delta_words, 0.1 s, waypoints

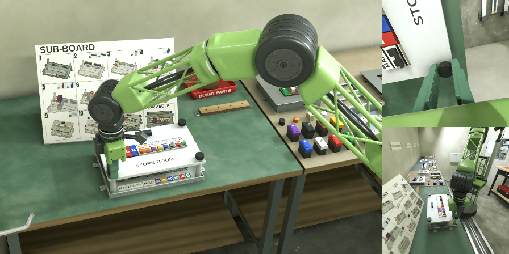R -157 1089 1179, 0 100 0, 36 0 -93, 22. Base. Camera 1165, 3 61 79, 100 -5 0

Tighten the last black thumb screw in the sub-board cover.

R right 0 cw 19 close 13 B500500500
